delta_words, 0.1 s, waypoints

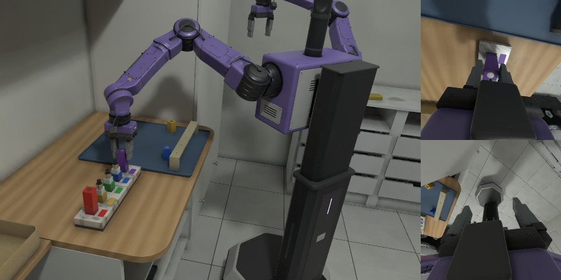R 242 286 1634, 0 100 0, 84 0 54, 94. L -261 610 1032, 1 100 0, 98 -1 -19, 39. Base. Camera 704, 3 46 89, 100 -6 0

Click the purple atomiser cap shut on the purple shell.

R right 0 L up 2 ccw 1 B500500500
